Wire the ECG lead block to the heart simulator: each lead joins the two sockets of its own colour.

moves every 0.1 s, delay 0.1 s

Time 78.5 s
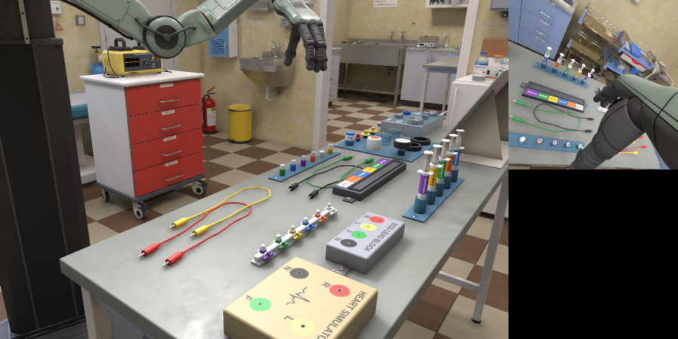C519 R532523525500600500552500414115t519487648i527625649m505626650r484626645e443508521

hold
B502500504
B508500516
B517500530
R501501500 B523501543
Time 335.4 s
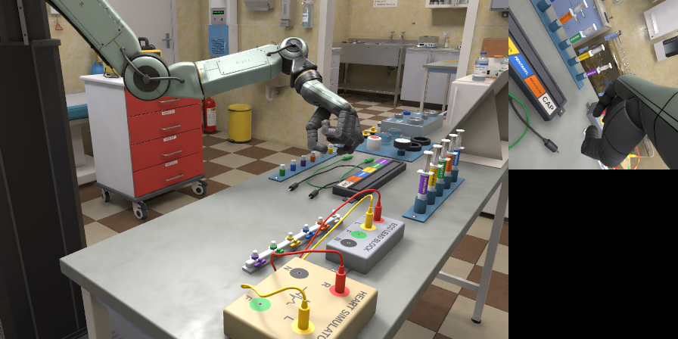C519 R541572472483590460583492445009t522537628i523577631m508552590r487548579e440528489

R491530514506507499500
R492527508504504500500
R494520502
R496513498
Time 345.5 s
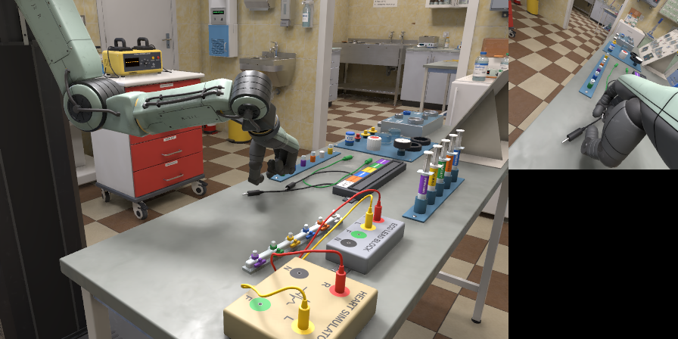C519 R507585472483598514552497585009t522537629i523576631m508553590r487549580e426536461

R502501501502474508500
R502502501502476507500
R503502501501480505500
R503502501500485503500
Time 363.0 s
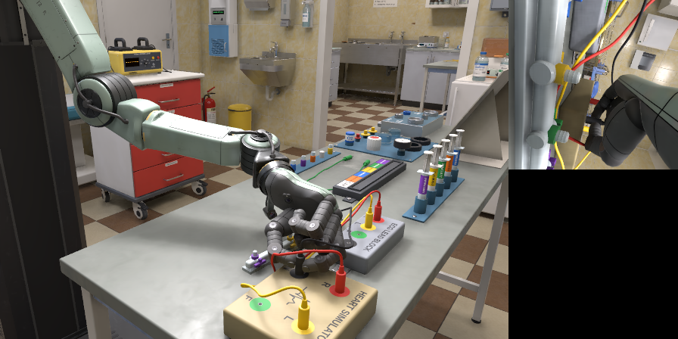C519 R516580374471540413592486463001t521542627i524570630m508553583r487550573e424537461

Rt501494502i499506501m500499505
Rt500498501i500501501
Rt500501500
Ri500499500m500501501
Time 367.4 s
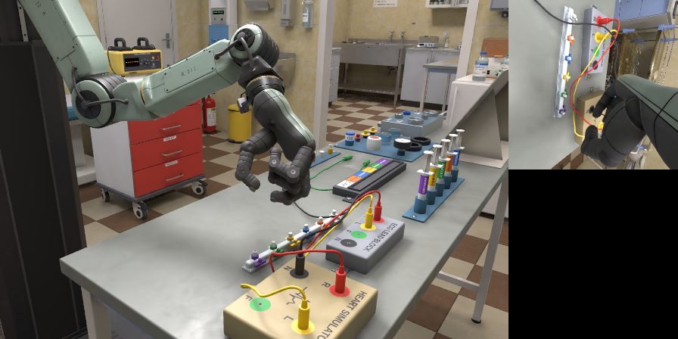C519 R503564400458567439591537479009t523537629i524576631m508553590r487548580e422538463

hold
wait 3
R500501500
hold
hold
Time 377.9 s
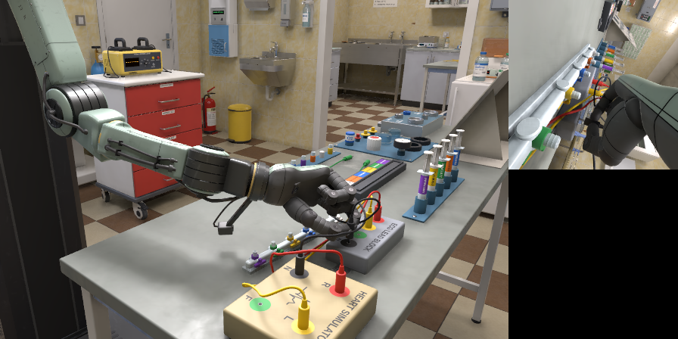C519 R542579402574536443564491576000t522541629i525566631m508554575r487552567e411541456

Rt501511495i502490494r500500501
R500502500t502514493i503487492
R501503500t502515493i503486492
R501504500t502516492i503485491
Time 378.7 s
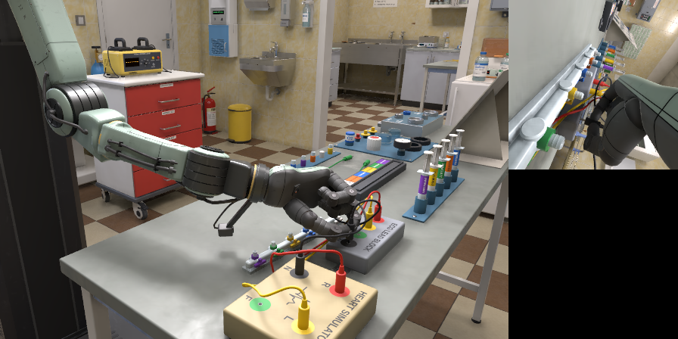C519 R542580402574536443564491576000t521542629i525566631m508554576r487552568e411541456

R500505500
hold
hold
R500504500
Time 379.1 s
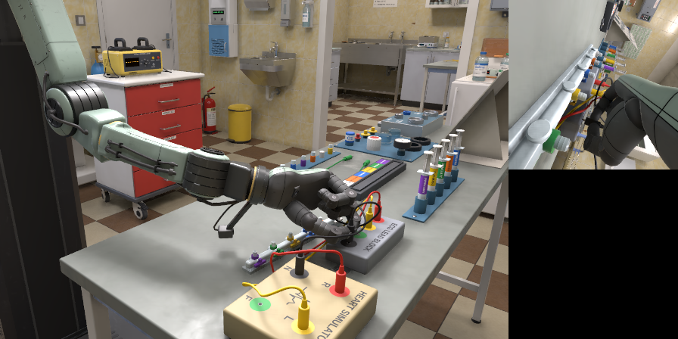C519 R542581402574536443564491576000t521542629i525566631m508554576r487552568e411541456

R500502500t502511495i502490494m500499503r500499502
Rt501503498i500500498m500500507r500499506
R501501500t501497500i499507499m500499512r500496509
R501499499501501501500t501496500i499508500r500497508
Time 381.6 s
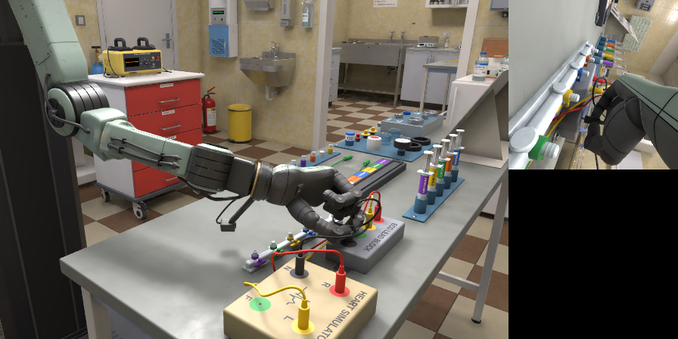C519 R543580401570541441568488573000t521544627i525568630m508552580r487549572e412541456

R500501500
R500503499t505525485i505476484m500501497r500501497
R500505499
R499508499
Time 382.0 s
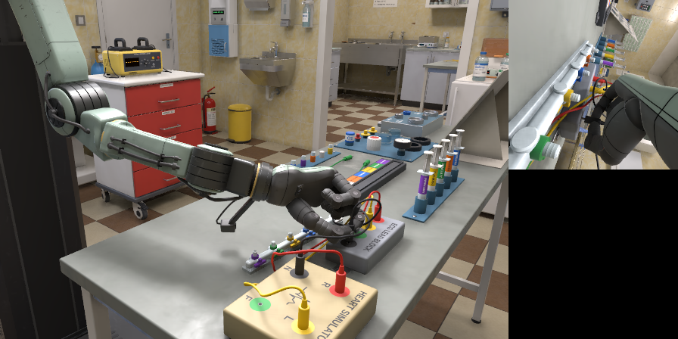C519 R543580401570540441568488573000t521544627i525568630m508553576r487550568e412541456

R499510499m500501499r500501499
R499512498
R499513498
R499513499
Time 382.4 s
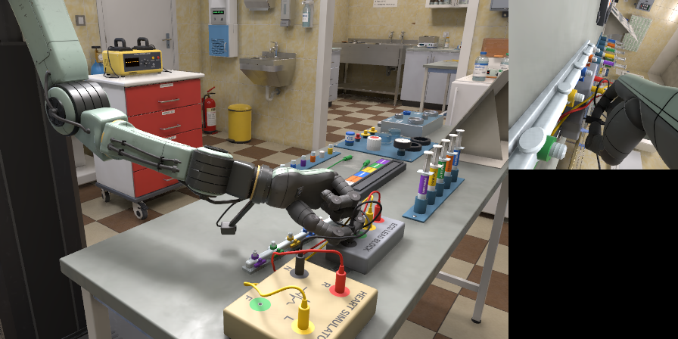C519 R543582401570540441568488573000t519545626i525569630m508554575r487551567e413541455

R499512499
R499511499
R499513499
R499514499
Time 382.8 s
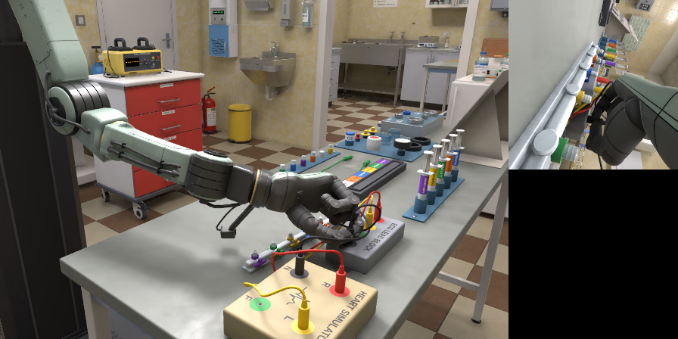C519 R543583401571540442567487573000t519545626i525569630m508554575r487551567e413541455

Rt507523487
R499514499
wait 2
R499510499
R499506500
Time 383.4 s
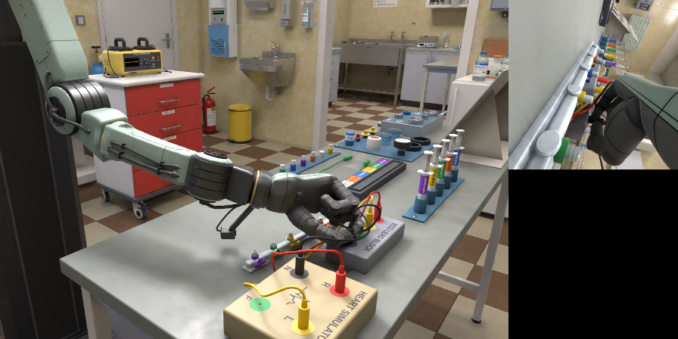C519 R543583401570540442568487573000t518546626i524569630m508554575r487551567e413541455

R500502500
R500499501
R500498501
R500497501
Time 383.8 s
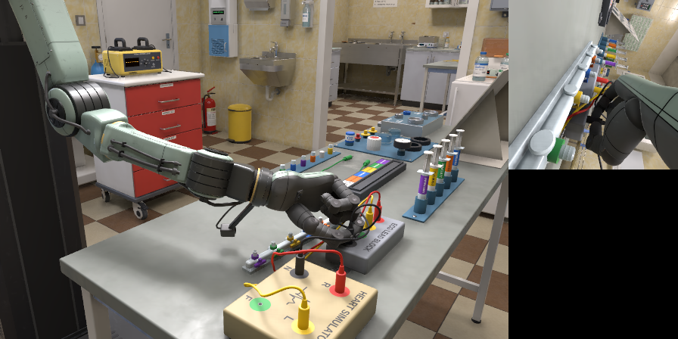C519 R542583401570541442568488573000t519545626i525569630m508554575r487551567e412541456

R500498500
R500500500
hold
hold
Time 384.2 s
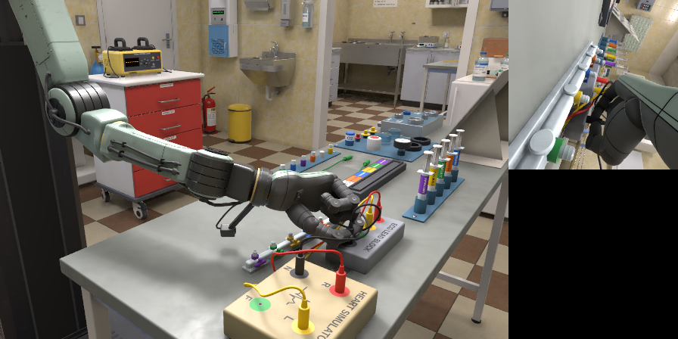C519 R542583401570541441568488573000t519545626i525569630m508554575r487551567e412541456

R500491500
R500484501t505516492i503482489m500499503r500499503
R501484500t503503498i501496496m500498509r500497507
Rt503493502i499506500m500501509r500499509
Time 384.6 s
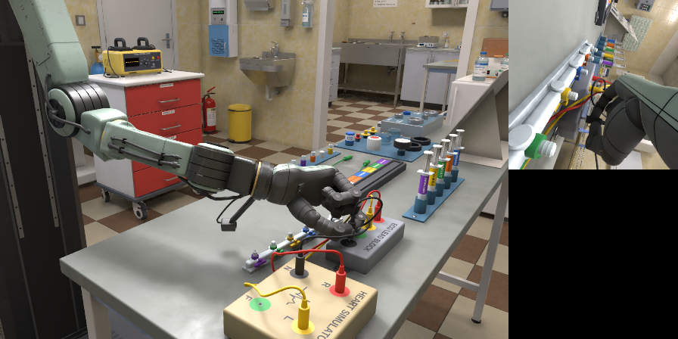C519 R543578401570540441568488573000t520544626i526569631m508553579r487550571e412541456

Rt503492503i498508500m499500510r500499507
R500502500t502492502i498507500r500499506
R499501501t500496501i499503500m500499504r500499503
R497500503t500499500
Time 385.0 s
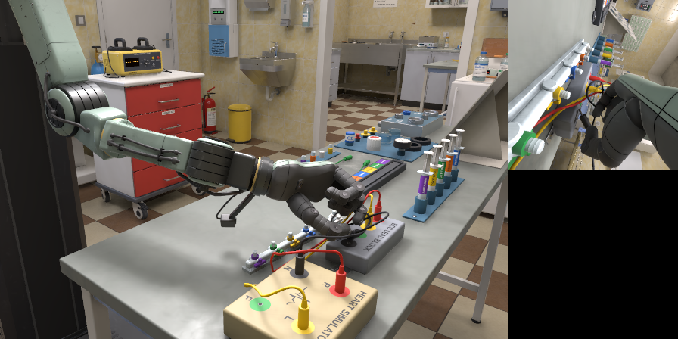C519 R542578401570541441568488573010t523535629i524577630m508552590r487548580e411541456

R494499505t500501500i500499500
R491498507
R488497510t500501500
R487495511
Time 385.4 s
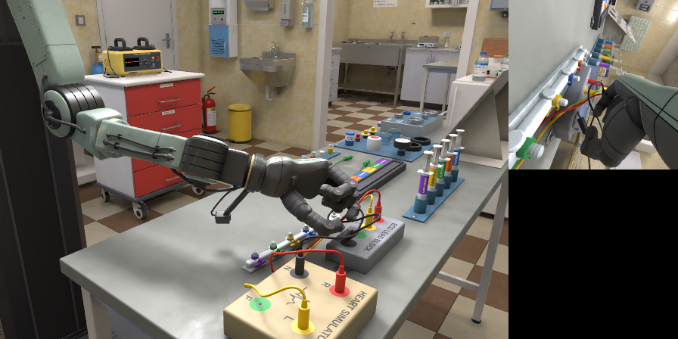C519 R539577404570541441568488573009t523536629i524576630m508552590r487548580e407543459

R488492510
R490491509
R493494506
R497496503
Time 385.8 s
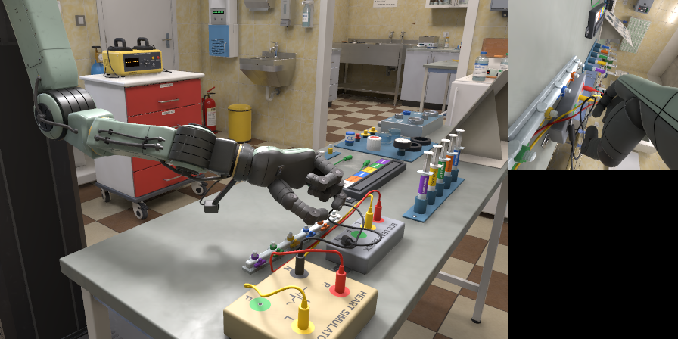C519 R534574408570541441568488573009t523537629i524576630m508552590r487548580e402545463

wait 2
R500500500
hold
R500499500501500500500
R500494500504501501500
R500488499508501503500
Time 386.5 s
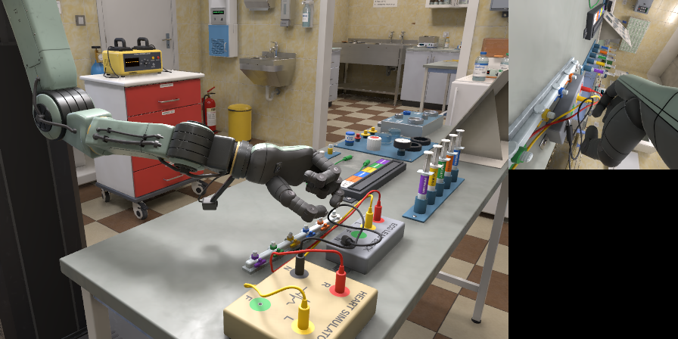C519 R534573409570542442568487572009t523537629i524576630m508552590r487548580e402545463

R501484498513501505500
R502481497518502506500
R502480496522503508500
R502481495524504510500
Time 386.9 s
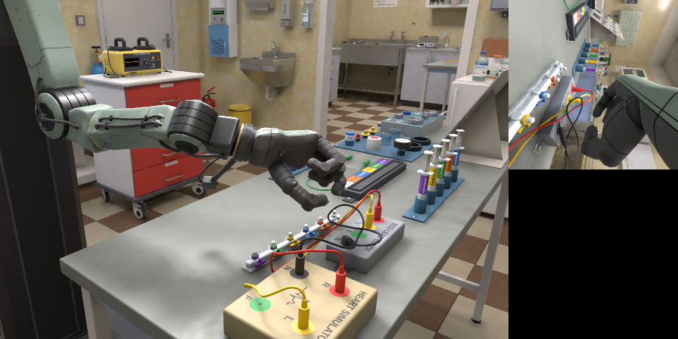C519 R534566408565559451571477567009t523537629i524576630m508552590r487548580e407543459

R503482495525504511500
R503483495525505511500
R503483495525506512500
R503483495524506512500
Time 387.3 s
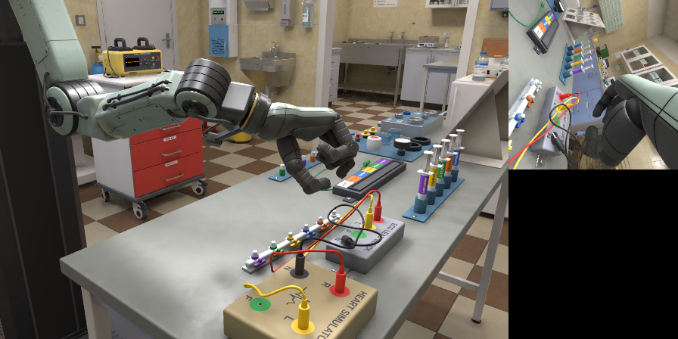C519 R535560407550583474580467550009t523537629i524576630m508552590r487548580e417538450

R503484494523506513500
R504484495523506513500
R504483495523507513500
R503483494522508514500
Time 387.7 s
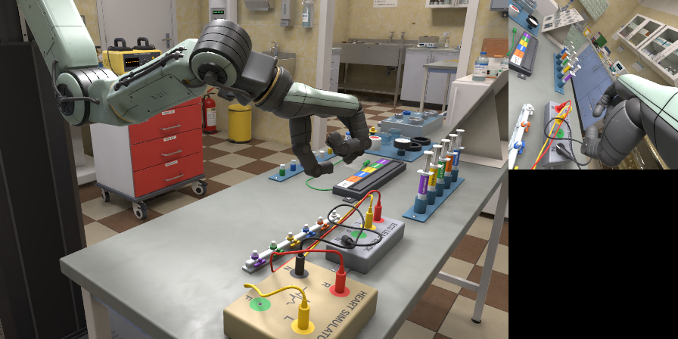C519 R535553406531595503590470531009t523537629i524576630m508552590r487548580e427529439

R503482493522508514500
R504480493521508514500
R505478493519509514500
R505476492518509513500
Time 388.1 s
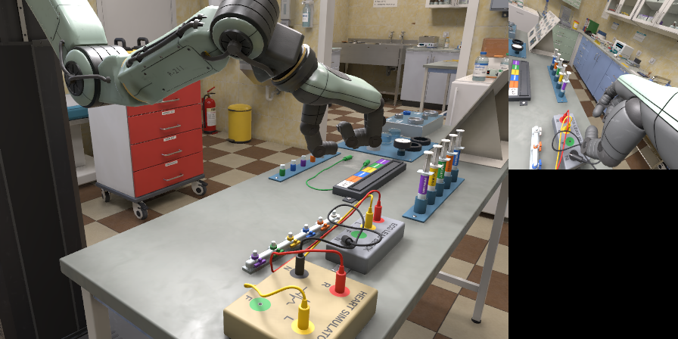C519 R536545404512594532598484511009t523537629i524576630m508552590r487548580e437518430

R505474491514507511500
R505473491509504507500
R505476493504502503500
R503482495501501501500
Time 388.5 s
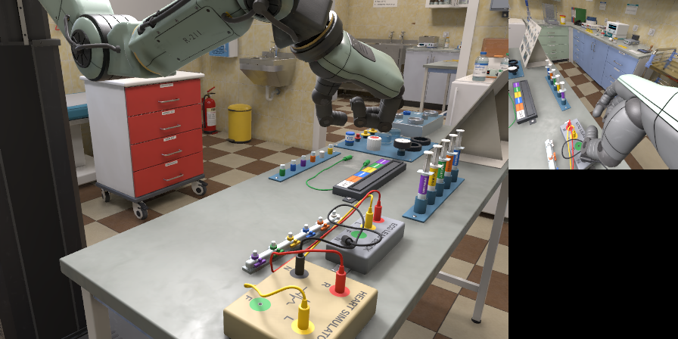C519 R538533401503588548600497500009t523537629i524576630m508552590r487548580e443507423

R502491498
hold
R500500500
hold
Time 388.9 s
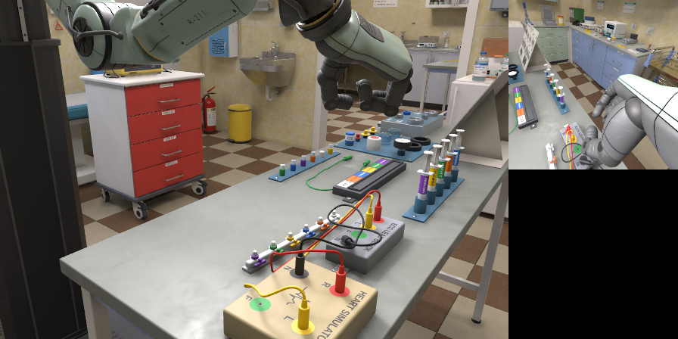C519 R539530400502588548600497500009t523537629i524576630m508552590r487548580e444505422

R500500500
R500503501
R500509501e500508500
R500515500e500515500
R500519500e500519500
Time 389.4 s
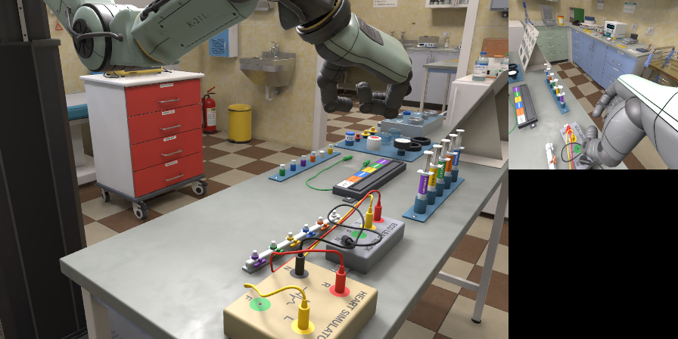C519 R539533401503588548600497500009t523537629i524576630m508552590r487548580e444509422

R500523499e499520500
R500523500e500520500
R500520500e500520500
R500519500e500520500
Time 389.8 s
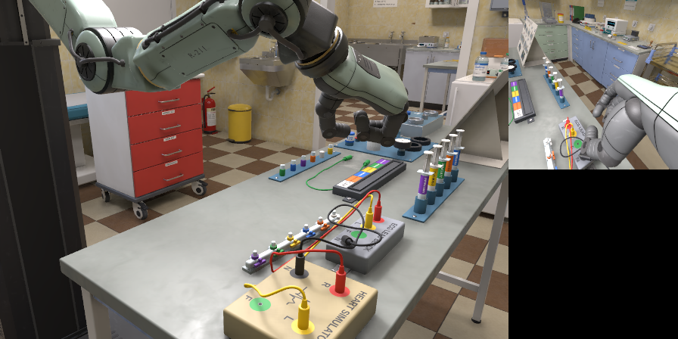C519 R539543400503588548600497500009t523537629i524576630m508552590r487548580e444518422

R500520500e500520500
R500520500e500520500
R500519500e500520500
R500519500e500520500
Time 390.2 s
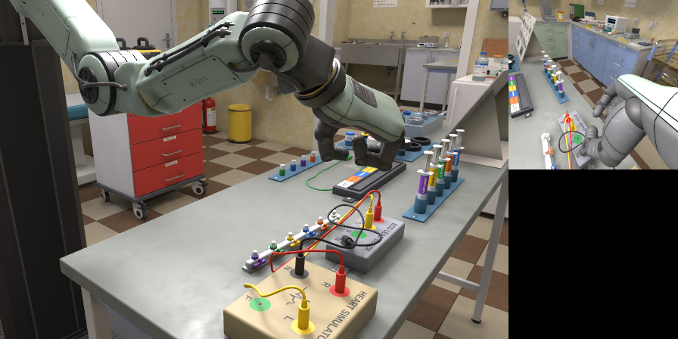C519 R539551400503588548600497500009t523537629i524576630m508552590r487548580e444527422

R500520500e500520500
R500520500e500520500
R500520500e500520500
R499519500e500520500
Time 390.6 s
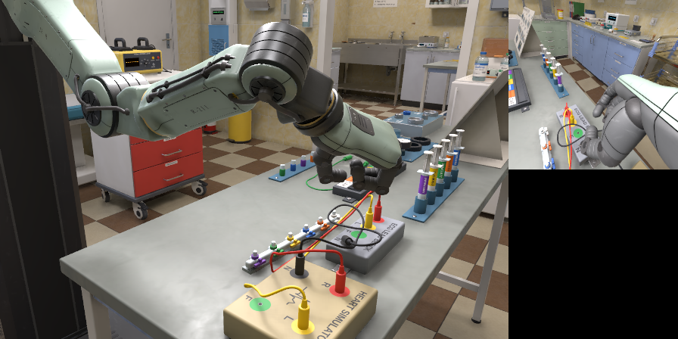C519 R539560400503588548600497500009t523537629i524576630m508552590r487548580e444536422

R499519500e500520500
R500520500e500520500
R500519500e501520500
R500518500e501520500
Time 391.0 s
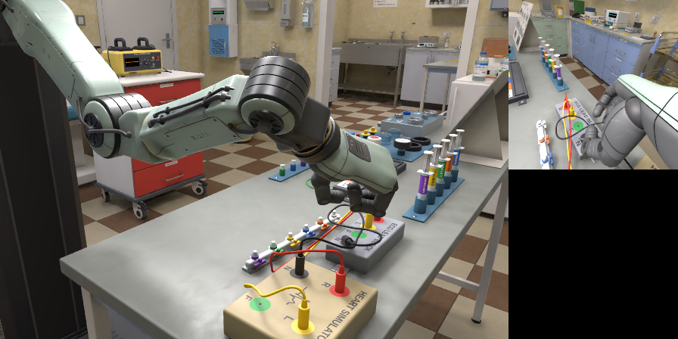C519 R539569400503588548600497500009t523537629i524576630m508552590r487548580e444545422

R500515500e501519499
R500510500e501514499
R500504500
hold
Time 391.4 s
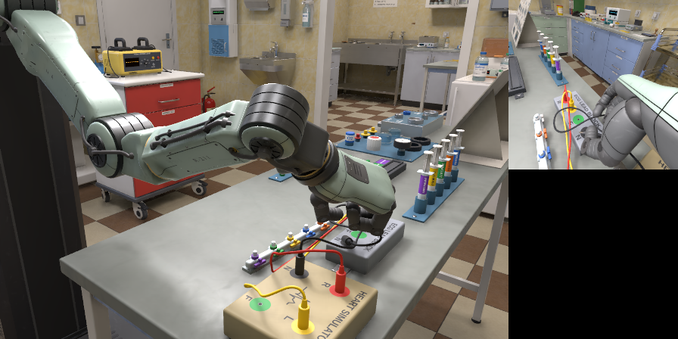C519 R539575400503588548600497500009t523537629i524576630m508552590r487548580e444551422

hold
hold
hold
R500506501494500500500
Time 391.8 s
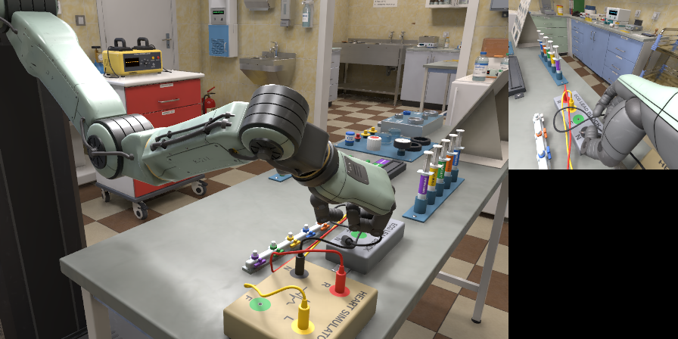C519 R539575400503588548600497500009t523537629i524576630m508552590r487548580e444550422

R500511501488501500500
R500514501486501501500
R500514500486501501500
R500514500490501500500
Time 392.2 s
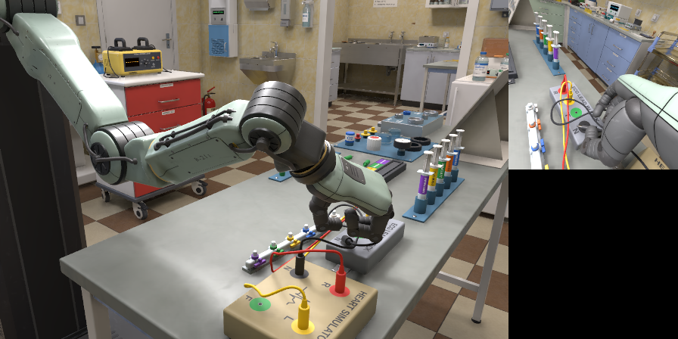C519 R539580400502595530600498499009t523537629i524576630m508552590r487548580e443556428

R500514500495500500500
R500511500498500500500
R500509500
R500506500
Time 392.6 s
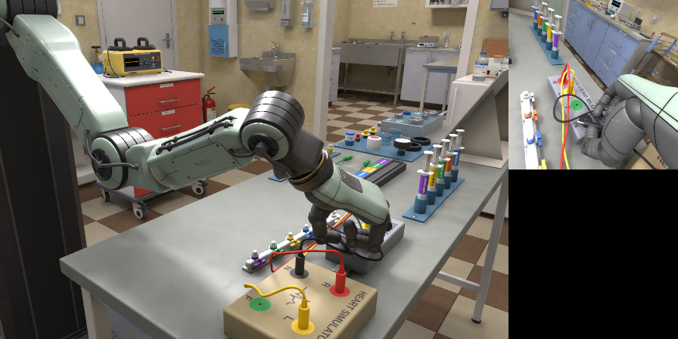C519 R539586399503597526600498498009t523537629i524576630m508552590r487548580e442559430

R500503500
hold
hold
hold
R499502500503495500500
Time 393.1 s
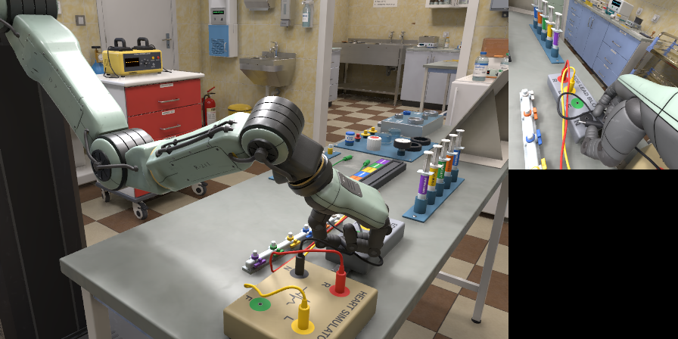C519 R539586399503597526600498498009t523537629i524576630m508552590r487548580e441559430

R499502499505490500500
R499502497506489501500
R499503498505490501500
R499502499503494500500
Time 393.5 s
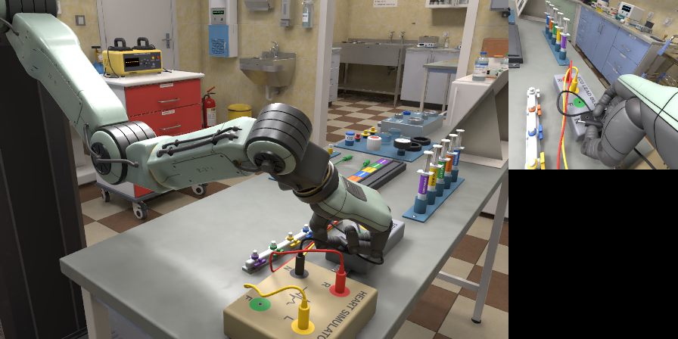C519 R538587399498594533599498512009t523537629i524576630m508552590r487548580e445551424

hold
hold
Ri500499501
Rt499504500i500496501
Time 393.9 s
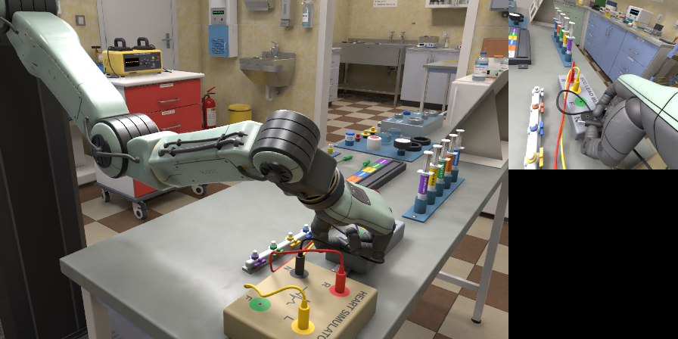C519 R538587399497594534599497515009t523537629i524576630m508552590r487548580e445550423

Rt500504500
Ri501495500
Ri500501500
Rt500502500
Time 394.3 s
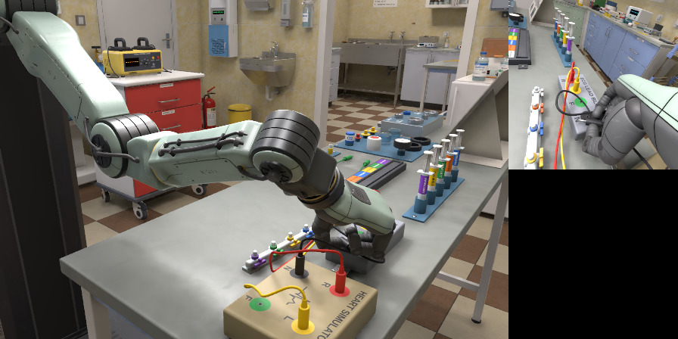C519 R538586399497594534599497515003t522540629i524573630m508552590r487548580e445550423

Rt500503499
Rt500503500
R500502500t500504500
hold
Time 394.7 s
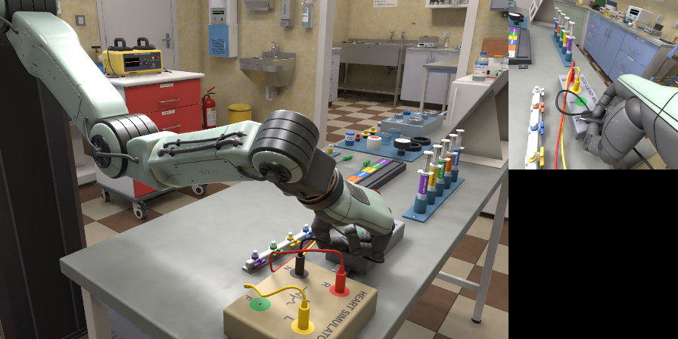C519 R538587399497594534599497515001t523543629i524574630m508552590r487548580e445551423

Rt500500499i500499500
Rt501504497i501494498m500500497r500501498
R500503500t501509495i502490496m500499496r500500496
Rt501510494i502489495m500500496
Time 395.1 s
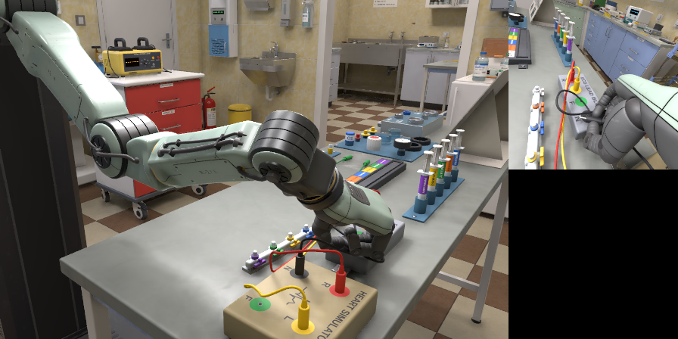C519 R538587399497594534599497515000t523545628i524572629m508552588r487549578e445551424

Rt501510495m500500496r500500497
R500502500m500500496r500500497
R500503500m500500496r500500497
Rm500500496r500501497
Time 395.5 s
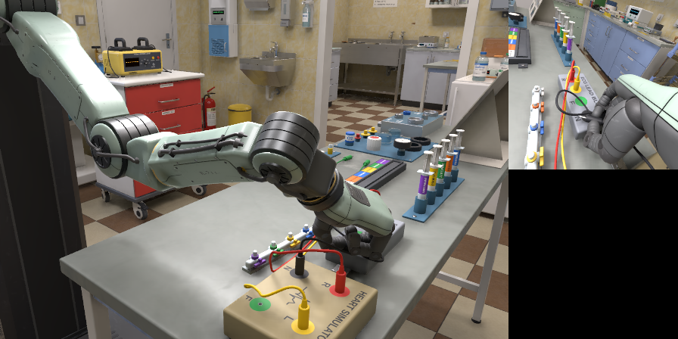C519 R538587399497594534599497515000t523546627i525571629m508552582r487548573e445551424

Rm500500496r500501497
hold
Rm500501497r500501497
hold
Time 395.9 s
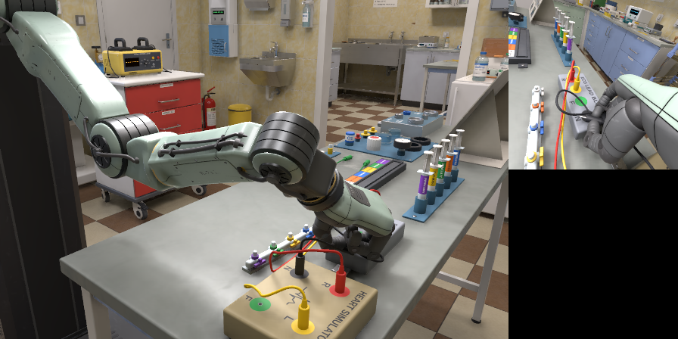C519 R538587399497594534599497515000t523546627i525571629m508553578r487550570e445551424

hold
R500498500499499500500m500501499r500502499
R500493500498499499500
R500489500495498496500
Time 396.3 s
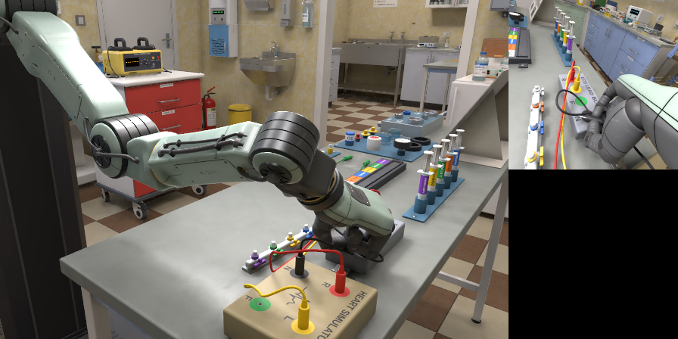C519 R538586399497594533599497516000t523546627i525571629m508554576r487551568e445551424

R500487501492495493500
R500486501488493490500
R500486501485492488500
R500488502484491488500
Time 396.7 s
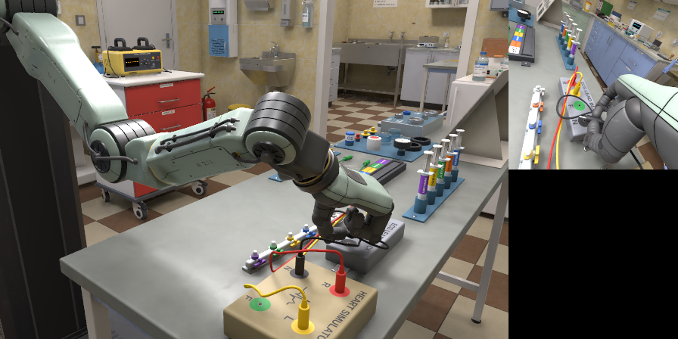C519 R538581399507598519596488525000t523546627i525571629m508554576r487552568e442556427

R501489501484491488500
R501490501483492488500
R500491501483492488500
R500490501482492488500
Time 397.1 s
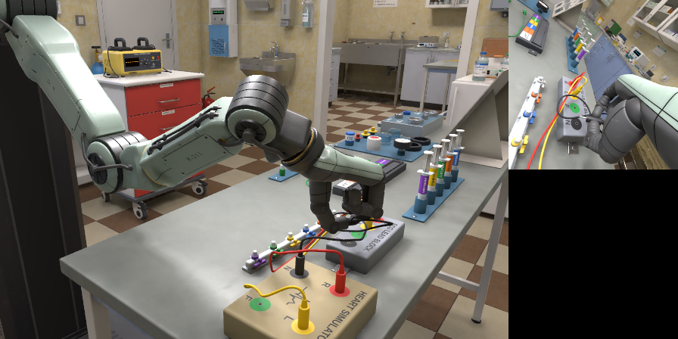C519 R540576398525597495588479542000t523546627i525571629m508554576r487552568e438563432

R500490501482492488500
R500491501482493489500
R501492501482493489500
R501491501481494489500
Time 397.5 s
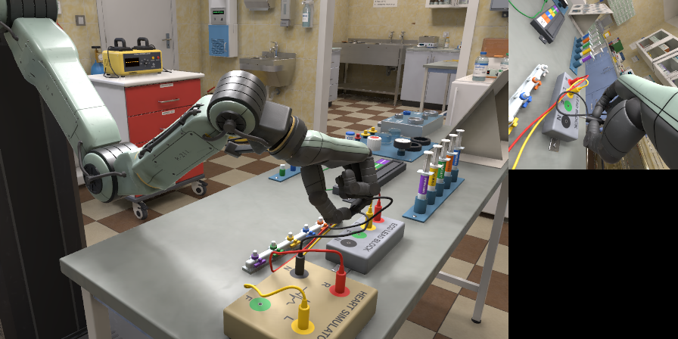C519 R540571397543586473579478558000t523546627i525571629m508554576r487552568e433569437

R501491501481494489500
R500491501481494490500
R500490501480495490500
R501489501480496490500
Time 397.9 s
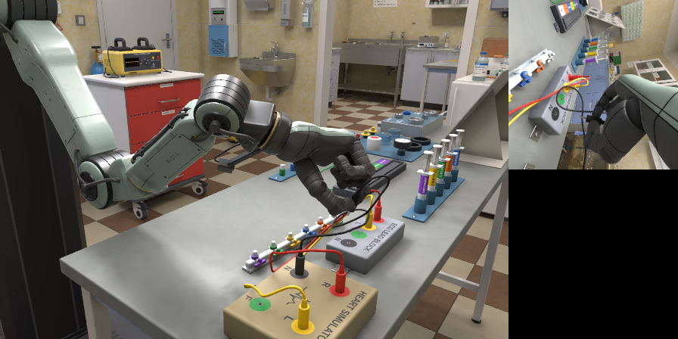C519 R541566397559567455570485570000t523546627i525571629m508554576r487552568e428574442

R502489501481496490500
R502487500482497491500
R502486500484498493500
R502486500490498495500
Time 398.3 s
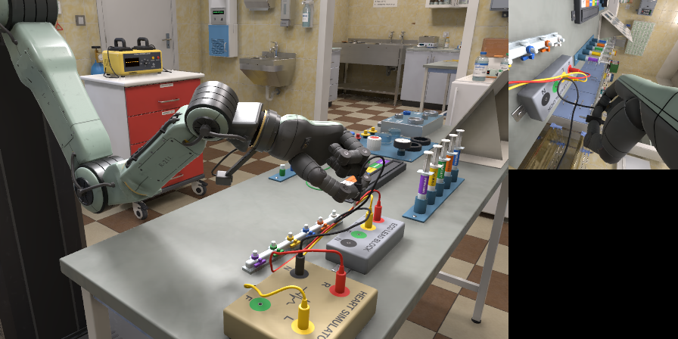C519 R543559397570543443564497576000t523546627i525571629m508554576r487552568e425578446

R503485500495499497500
R502491499
R501497500499500500500
R500500500
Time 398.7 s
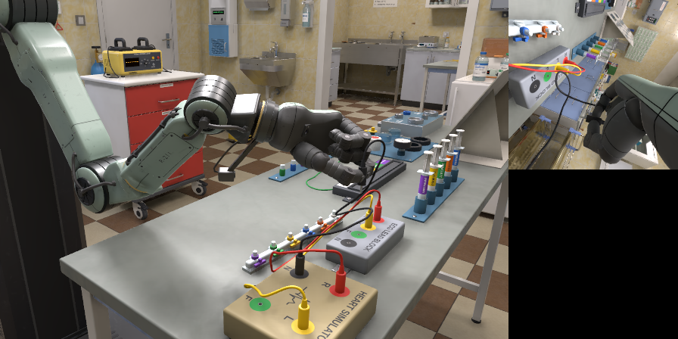C519 R544554397572536441563500577000t523546627i525571629m508554576r487552568e426577445

hold
hold
hold
hold
